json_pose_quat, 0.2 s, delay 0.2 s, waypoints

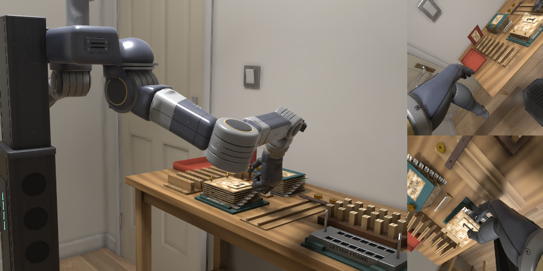R 475 -217 92, -5 91 -42, 23 -39 -89, 28, tips 15 26 124, 24 69 126, 6 68 125, -9 39 65, -21 39 57. L 306 275 259, -12 0 -99, -96 24 12, 96, tips 15 12 123, 21 -106 124, 4 -106 125, -13 -107 122, -28 -104 102. Base. Camera -396 -1170 443, 57 80 -18, 81 -58 2
{"right": {"position": [0.475, -0.217, 0.092], "rotation": [0.539, -0.834, -0.109, -0.042], "gripper": 0.028, "thumb": [0.015, 0.026, 0.124], "index": [0.024, 0.069, 0.126], "middle": [0.006, 0.068, 0.125], "ring": [-0.009, 0.039, 0.065], "little": [-0.021, 0.039, 0.057]}, "left": {"position": [0.306, 0.275, 0.259], "rotation": [0.048, 0.617, -0.784, -0.036], "gripper": 0.096, "thumb": [0.015, 0.012, 0.123], "index": [0.021, -0.106, 0.124], "middle": [0.004, -0.106, 0.125], "ring": [-0.013, -0.107, 0.122], "little": [-0.028, -0.104, 0.102]}, "base": [0.000, 0.000, 0.000]}

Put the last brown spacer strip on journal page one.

{"right": {"position": [0.495, -0.227, 0.108], "rotation": [0.496, -0.847, -0.187, -0.042], "gripper": 0.027, "thumb": [0.015, 0.025, 0.125], "index": [0.023, 0.069, 0.126], "middle": [0.006, 0.069, 0.125], "ring": [-0.010, 0.040, 0.066], "little": [-0.021, 0.040, 0.059]}, "left": {"position": [0.307, 0.276, 0.259], "rotation": [0.047, 0.617, -0.784, -0.038]}, "base": [-0.001, 0.000, 0.000]}
